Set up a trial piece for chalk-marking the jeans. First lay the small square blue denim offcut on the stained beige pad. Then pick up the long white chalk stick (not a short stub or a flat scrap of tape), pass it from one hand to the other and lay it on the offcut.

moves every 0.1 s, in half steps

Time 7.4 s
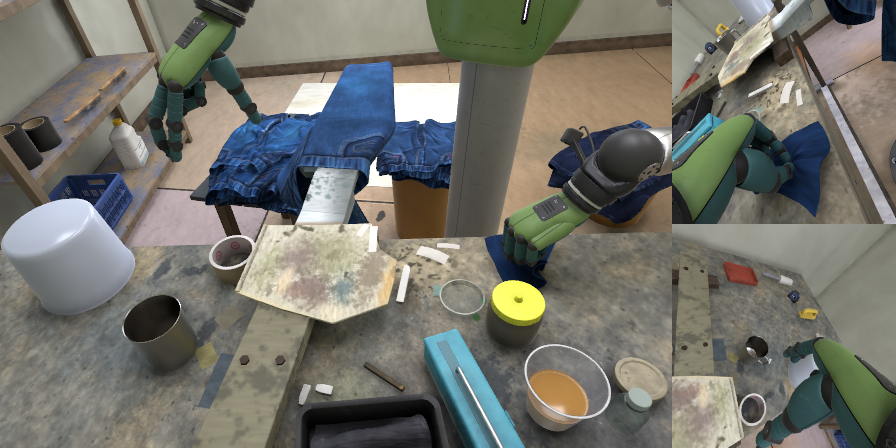C543 R450565366500600500419500441096t515488623i523606624m506606625r490540566l479539560e439531461 L562638367500600500599500512000t515459623i516444624m506456571r490460563l479461557e662603399

Lm500500497r500500497
Lm500500497r500500497l500500498
Ri501498501 Lm500500497r500500497l500500498
R494498501497500493500t500506501i500491501m500494500 L501488498m500500497l500500498
R487496506489500483500t500511501i500486501m500488500 L501464498m500500497r500499498l500499498
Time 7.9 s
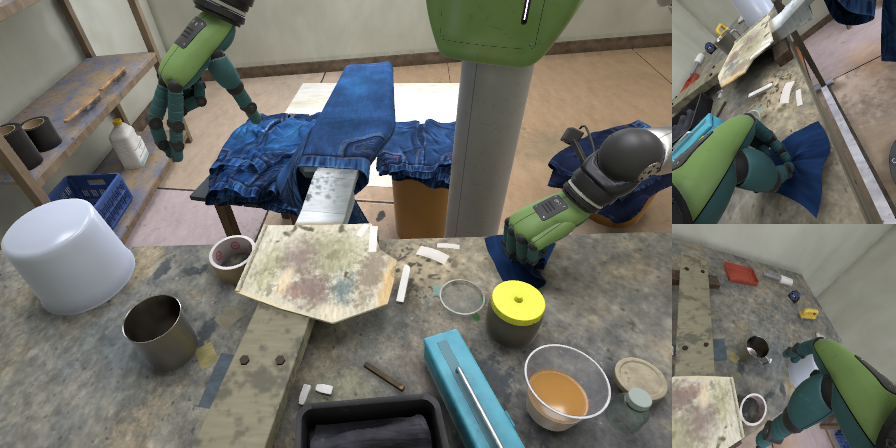C543 R450565366502600499419501441096t515489623i524602625m506605625r490540566l479539560e439532461 L562637367500600500599500512000t515458623i516444624m506456567r491460559l479460553e663602399

R476494511483502472500t500511501i500488500m500488500 L500434500m500500497
R471492515479502462500t500512500i500490500m500488500 L500414500m500500497r499499498l500499499
R466488516475502458500t500513500i500489500m500488500 L498400499m500499498r499499499l500499499
R463488516471502453500t500512500i500489500m500488500 L496390499
R462488518470502452500t500513500i500489500m500488500 L477390499r500498499
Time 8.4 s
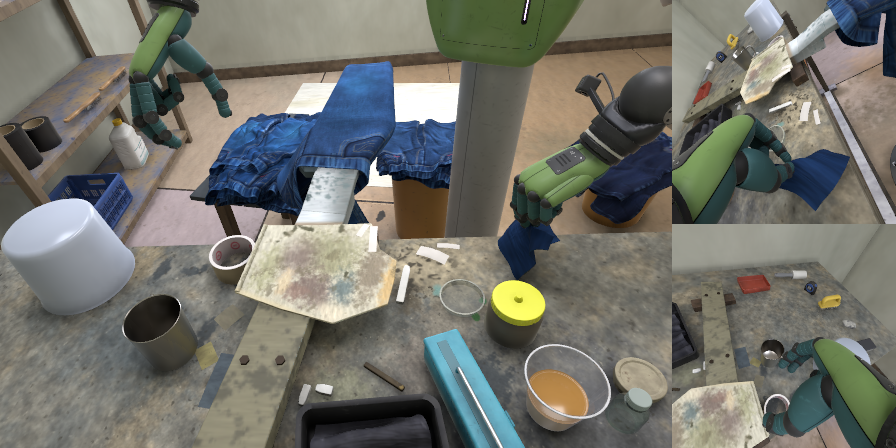C543 R443562369536591478422517440059t515509624i523582626m506585625r490540566l479539560e434539477 L561614367500600500599500512000t515458623i516444624m507455563r490459557l478459551e660597388

R462490518470502452500t500511500i500488500m501488500 L450402496e413500429
R461492515471502453500t500510500i500489500m501488500 L421430494
R463492516471502450500t500509500i500494500m500495500e498528551 L396460494
R466492516471502450500t500502500i500497500m500495500 L386484495
R466492516471502450500t500503500 L382496495
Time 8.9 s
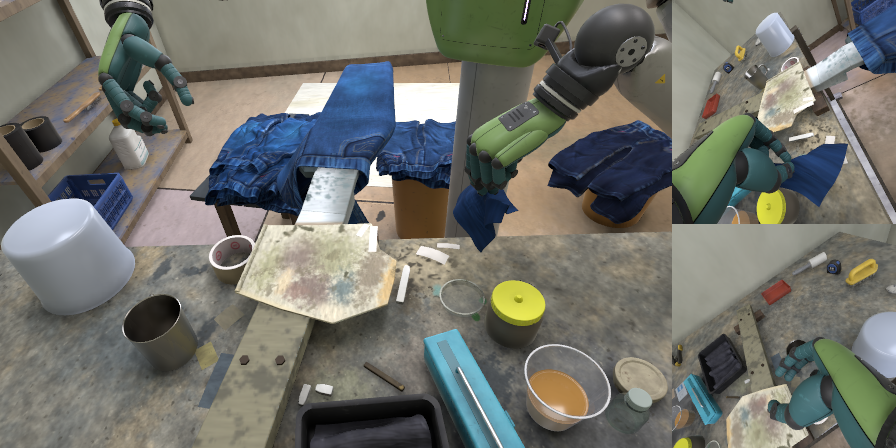C543 R434558372570556456432534435032t515523624i523569626m506571625r490540566l479539560e433547491 L539598366500600501599499512000t515458623i516444624m507455563r490457556l478458551e631598372

R469494515471502453500i500498499m500498499l500500499 L383498493
R470494514473502456500t500508499i500496499m500496499r500500498l500500498 L383500493
R473494511476502460500t500501500i500499500m500499500r499500500l500500499 L385500494
R477496509481502464500i500502500m500500501r500500501 L385500494
R483496508484502470500t500498500r500500501l501500501 L385502494
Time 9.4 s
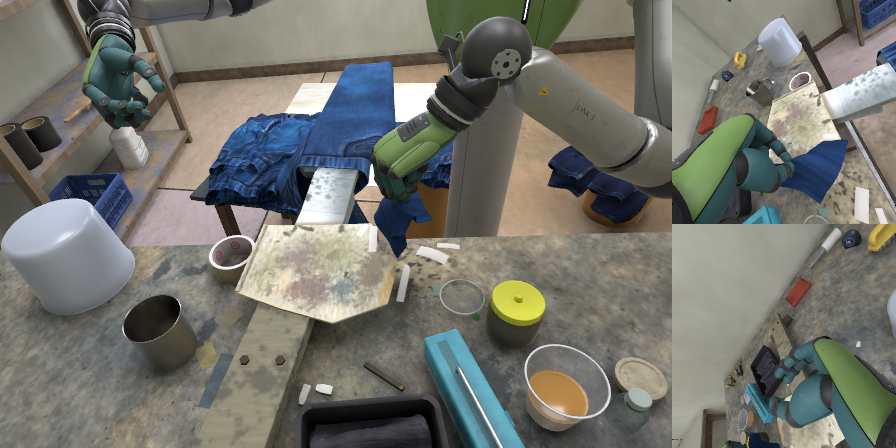C543 R427555376583514446446542427026t515526624i523567625m507567625r490540566l478539559e435557496 L508597364501600501599499512000t515458623i516444624m507455563r490457556l478458551e600595368

R487496506485500479500m500501500 L387504493497500501500e416468498
R491498503490500486500 L397510493e429462495
L409516493e438470503
L427522495
R503502499501500498500 L446528496
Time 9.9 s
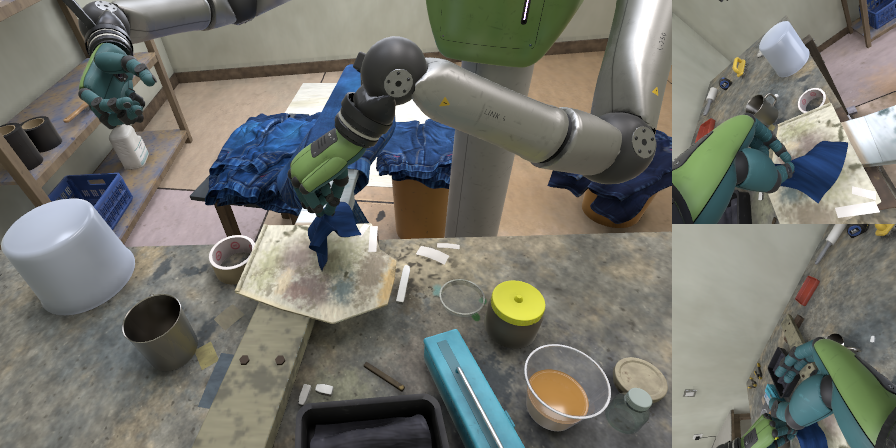C543 R424554377584500445450542424028t515525624i523568625m507568625r490540566l479539560e436561497 L481600362501600500599499512000t515458623i516444624m507455563r490457556l478458551e580587369

L466526497
R500500500500500500500 L487514498
hold
L501500498499500502500
hold
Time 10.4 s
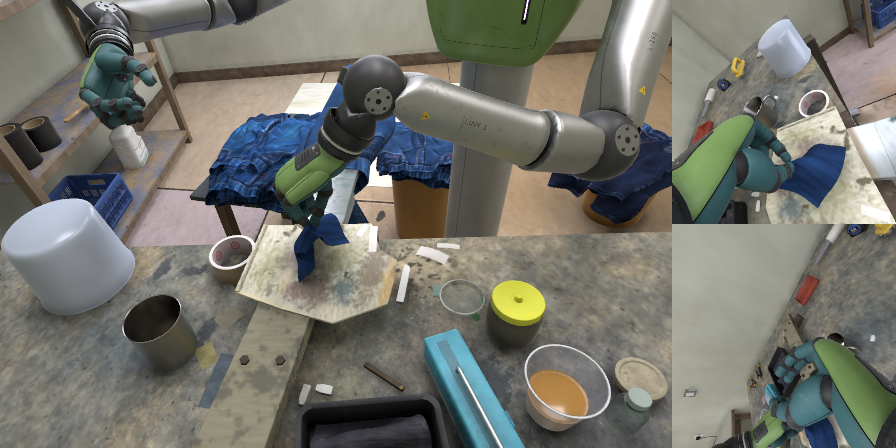C543 R425554376584500445451542424028t515525624i523568625m507568625r490540566l479539560e436561497 L477604362500600500599500512000t515458623i516444624m507455563r490457556l478458551e578587370

hold
hold
hold
hold
L500522500
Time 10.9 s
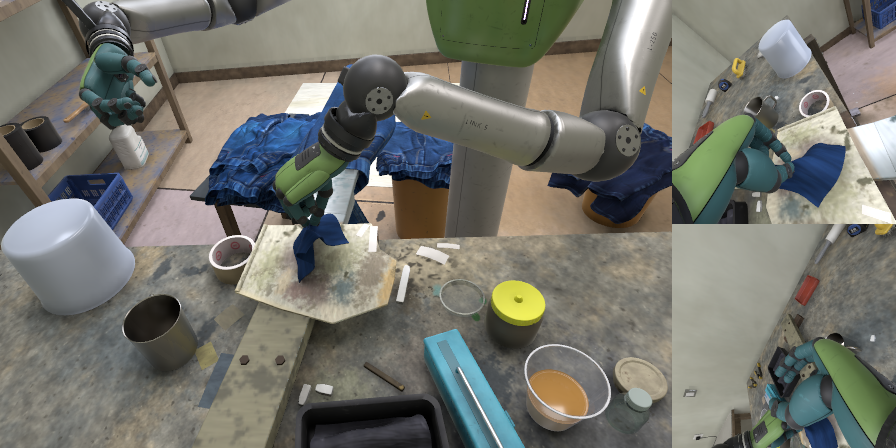C543 R425554376584500445451542424028t515525624i523568625m507568625r490540566l479539560e436561497 L477604362500600500599500512000t515458623i516444624m507455563r490457556l478458551e578587370

L500544500
L500552500
L498548499
L500544500
L500538500
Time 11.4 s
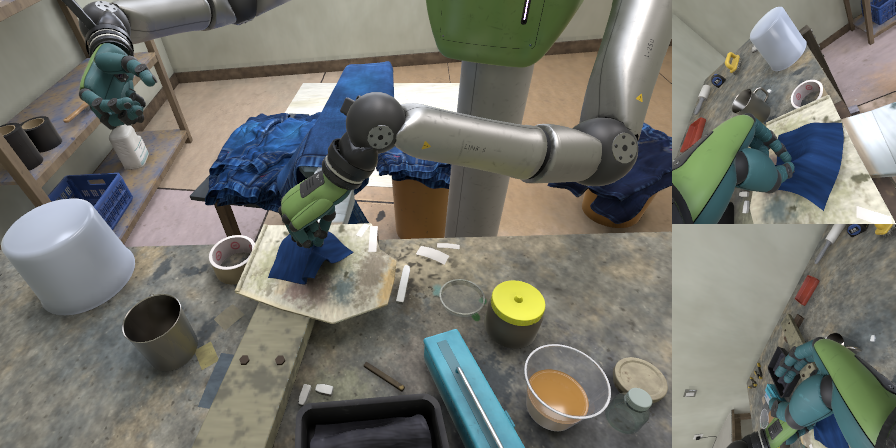C543 R425554376584500445451542424028t515525624i523568625m507568625r490540566l479539560e436561497 L477616362500600500599500512000t515458623i516444624m507455563r490457556l478458551e580592373

L500530500
L500524500
L500512500
hold
hold
Lt502489495i502512495m500501501
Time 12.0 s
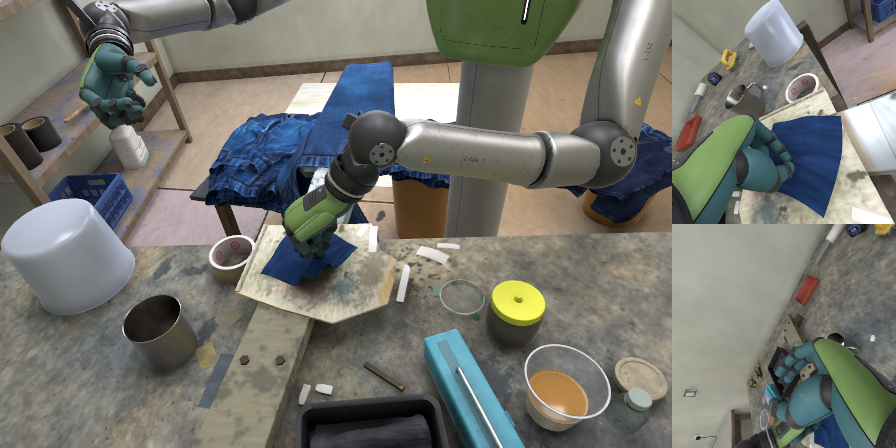C543 R425554376584500445451542424028t515525624i523568625m507568625r490540566l479539560e436561497 L477621362500600500599500512000t515458623i516444624m507455563r490457556l478458551e581594374

Lt501503499i501499499m500501505r500502503l500501501
Lt500519501i499485501m500501508r500502506l501502506
Lt500524501i499479501m500501509l500502505
Lt499521501
Lr500500502l500500502
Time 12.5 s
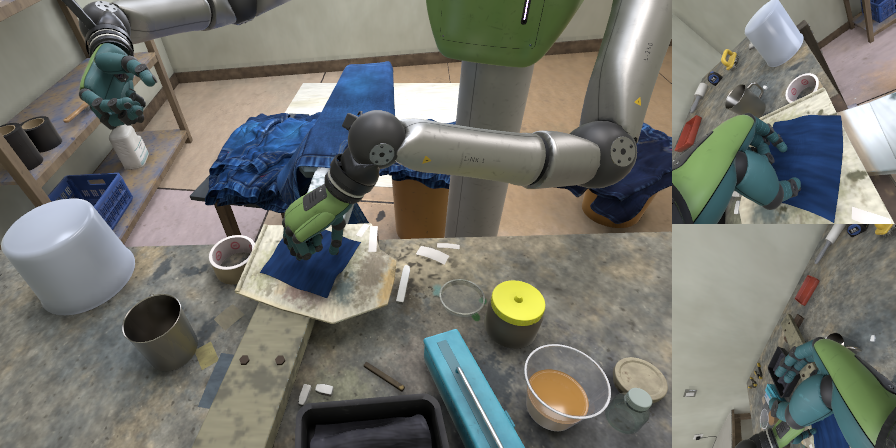C543 R425554376584500445451542424028t515525624i523568625m507568625r490540566l479539560e436561497 L477621362500600500599500512026t515481624i515424625m507457573r490459562l478461556e581594374

Lm500500502r500500502
Lr500500502l501500502
Lr500500502
Lr500500502l500500502
hold
Ll500500501
L500498500
hold
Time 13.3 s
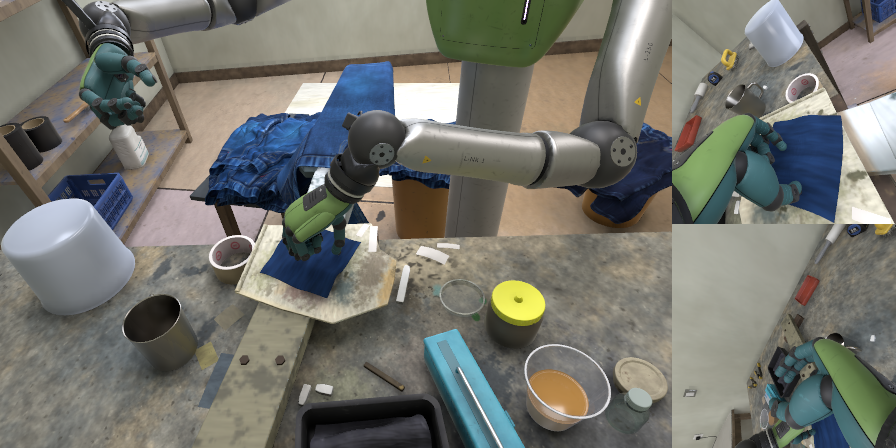C543 R425554376584500445451542424028t515525624i523568625m507568625r490540566l479539560e436561497 L477621362500600500599500512029t514484624i515423625m507457574r490459566l478461560e581594374

L500496500
L500492500
L500484500
L500476500
L500464500
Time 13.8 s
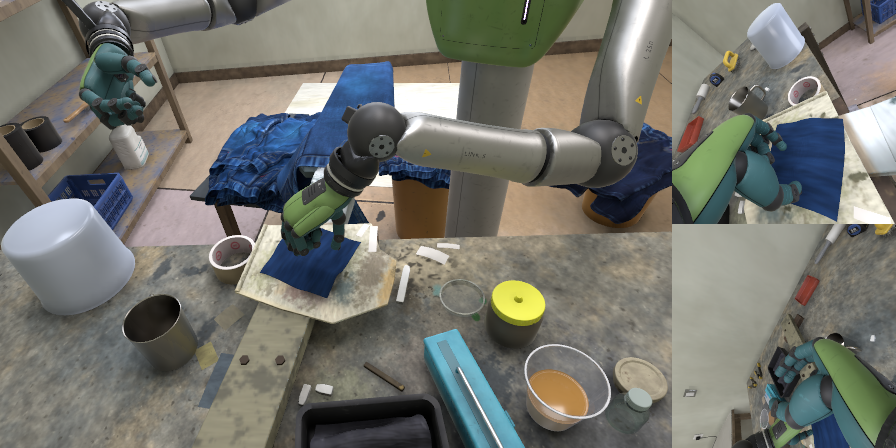C543 R425554376584500445451542424028t515525624i523568625m507568625r490540566l479539560e436561497 L477617362500600500599500512029t514484624i515423625m507457574r490459566l479461560e581593374

L500452500
L500446500
L500450500
L500464500
L500482500
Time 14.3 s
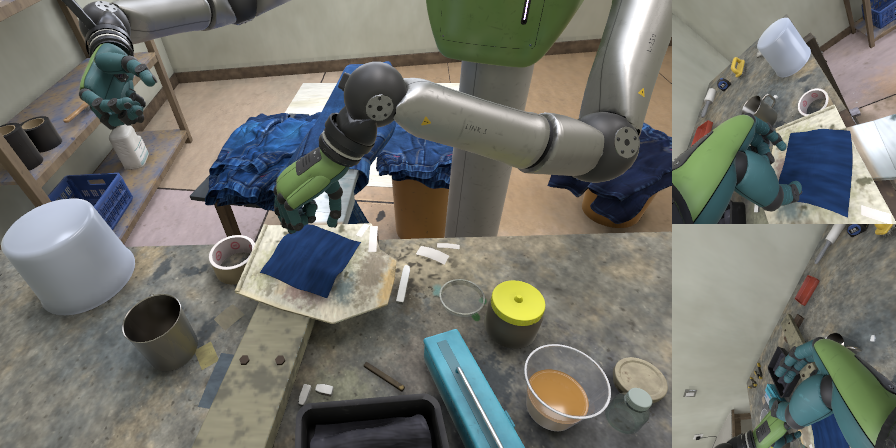C543 R425554376584500445451542424028t515525624i523568625m507568625r490540566l479539560e436561497 L477605362500600500599500512029t514484624i515423625m507457574r490459566l479461560e578588371

hold
hold
Lt501499501
Lt515492501i500489500m499500505r500501501
Lt542472493i502467495m498489531r500503515l500501506
Lt552451477i506451486m497446550r496477547l497492530
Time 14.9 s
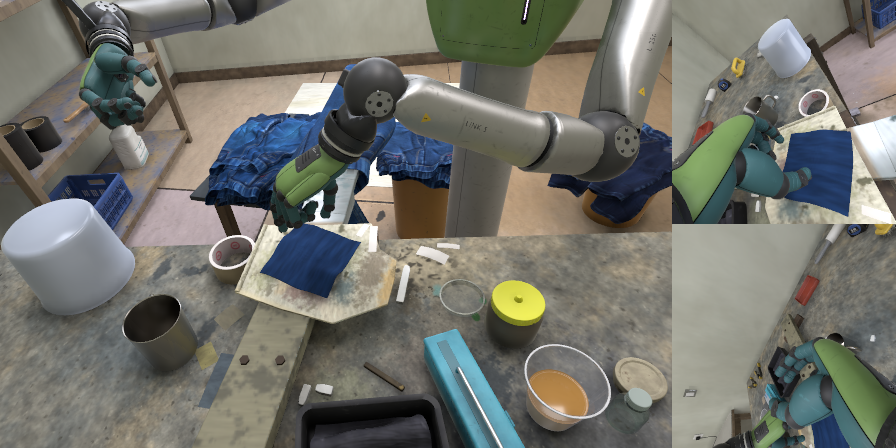C543 R425554376584500445451542424028t515525624i523568625m507568625r490540566l479539560e436561497 L477605362500600500599500512026t544468623i516401623m505453595r490462575l479462564e578588371

Lt536436461i510449475m498403529r493425548l487458544
Lt504438455i509470481m500403494r492396512l480425523
Lt486459470i506487489l482430498
Lt484480486i502494494r499464479l494457481
Lt492494497i501495495m500495495r500491492l500486490
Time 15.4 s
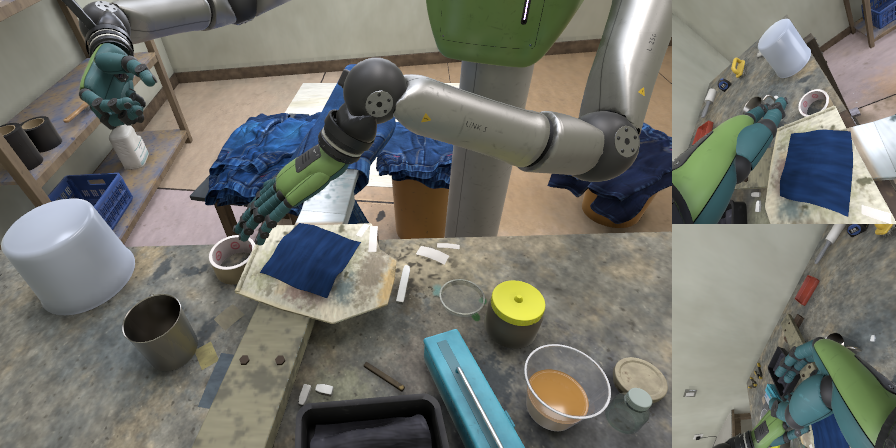C543 R425554376584500445451542424028t515525624i523568625m507568625r490540566l479539560e436561497 L477605362500600500599500512030t558397574i526358599m504348603r482357599l459382589e578588371

L504500501t496499501r500497497l502494494
L524506499501496503500t498500501i500498497l501497497
L549514498500494507500t499500500
L573520498498490511500t500499499i500499499
L589526499498488511500i500501501
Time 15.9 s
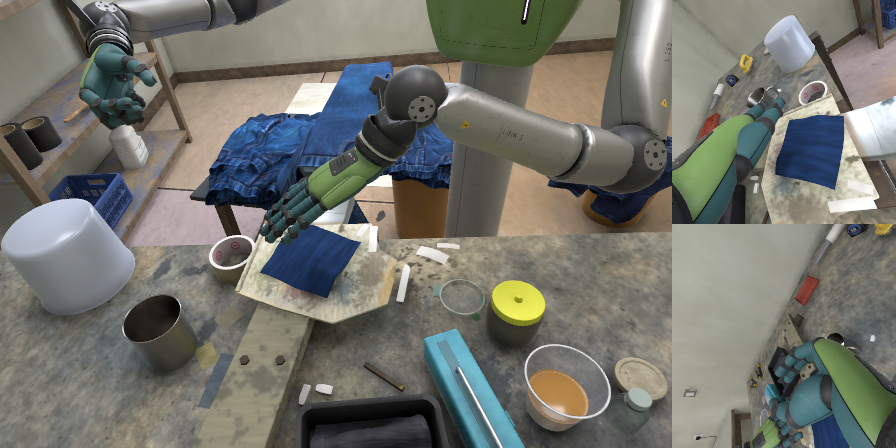C543 R425554376584500445451542424028t515525624i523568625m507568625r490540566l479539560e436561497 L489608362494600498598506518031t556396574i527355596m504346602r482355597l460377585e589594371

L604528498497488512500i500501501
L614532498497486512500
L614532498498486513500t501500500
L615534499498486513500
L614534498497484512500
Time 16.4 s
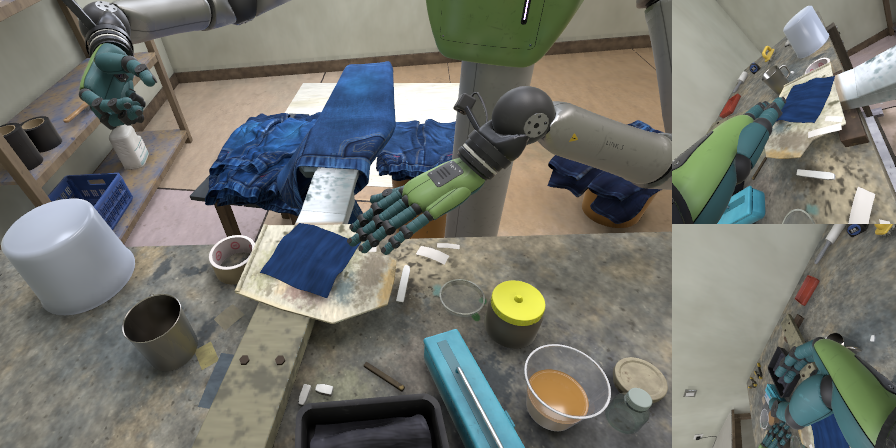C543 R425554376584500445451542424028t515525624i523568625m507568625r490540566l479539560e436561497 L519616361482598494593519530030t557396574i527356597m504346602r482355597l460377585e624605377

L606538498497486512500t499500500
L579554499499490509500
L552574501499494504500
L524582499499496502500
L507582500t498499500
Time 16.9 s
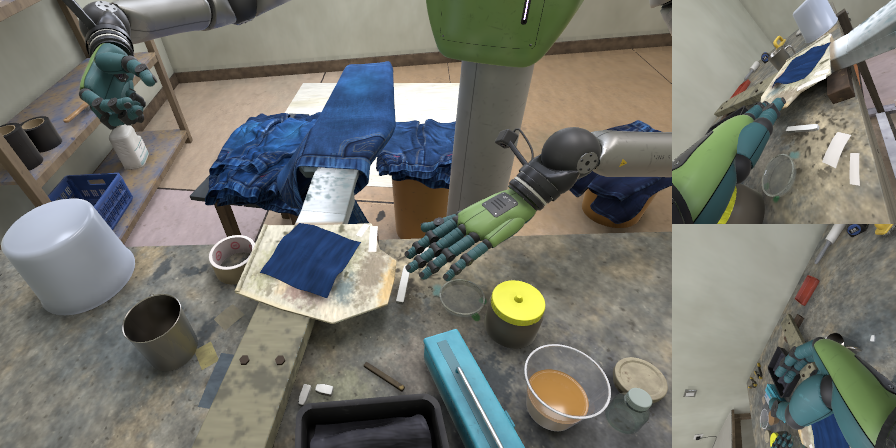C543 R425554377584500445451542424028t515525624i523568625m507568625r490540566l479539560e436561497 L535633361476597490590526536030t556396574i527356597m504346602r482355597l460377585e649606390

L498574499500500500500t500500501
L495564497499502502500t501500500
L491550492498500503500t501500500
L487540487498500506500
L484528485497500508500t499500500
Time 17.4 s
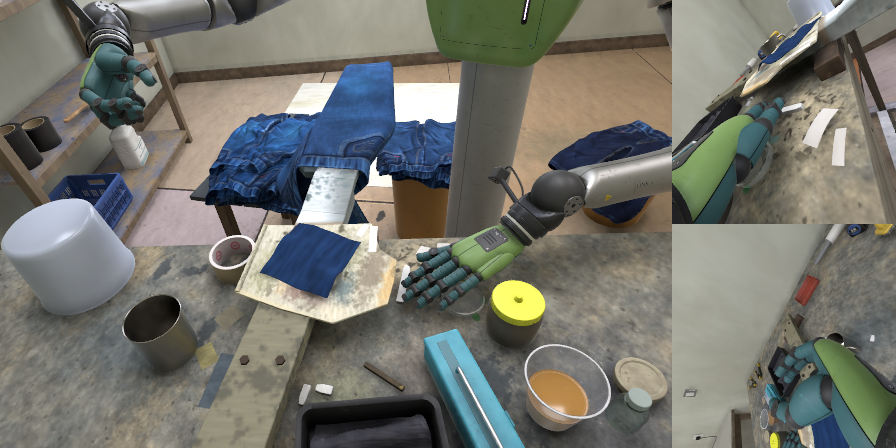C543 R425554376584500445451542424028t515525624i523568625m507568625r490540566l479539560e436561497 L533648359473596489589529536030t556396574i527356597m504346602r482355597l460377585e648609395

L487516484497500508500t501500500
L492508490497500505500t499500500
hold
Lt499500500
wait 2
Lm500505506
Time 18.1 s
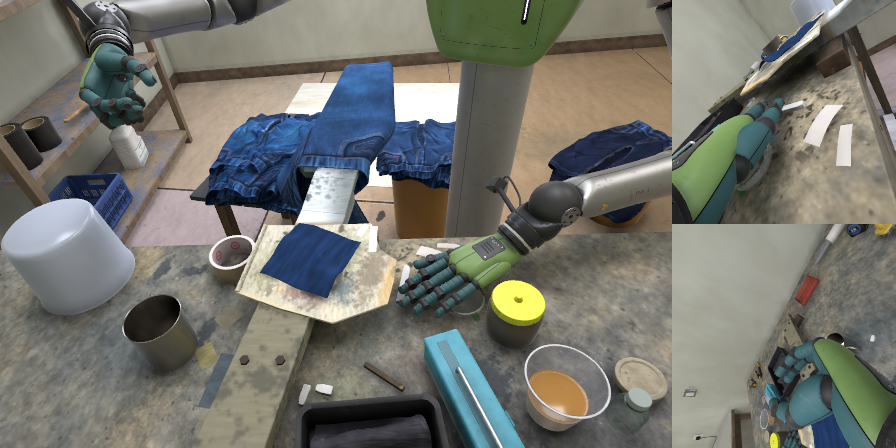C543 R425554376584500445451542424028t515525624i523568625m507568625r490540566l479539560e436561497 L531649357470595488588532535030t555396574i527356597m504346602r482355597l460377585e647609395

hold
hold
hold
hold
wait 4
L495502508
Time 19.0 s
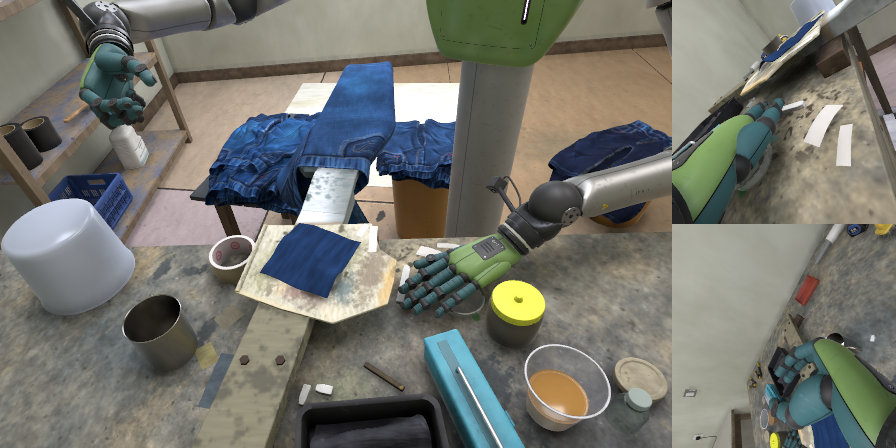C543 R425554376584500445451542424028t515525624i523568625m507568625r490540566l479539560e436561497 L531649357470595488588532535028t555396574i527356597m504351608r482355597l460377585e647609395

L488504514501498503500
L479504517498498506500
L474504519497498505500
L470506524497498505500
L471506529497496508500
